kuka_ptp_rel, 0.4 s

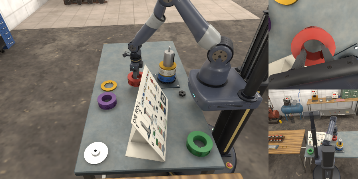R joints 24 53 89 0 38 -5, 475 -184 105, -1 1 -100, -33 -94 0, 45. Torso joints 575. Base. Camera 495 778 815, 0 -76 -65, -100 3 -4

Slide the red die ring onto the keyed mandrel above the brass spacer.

PTP_REL {A1 0.19, A2 -1.25, A3 0.27, A4 -0.01, A5 0.98, A6 -0.18}
GRIP(65.8)
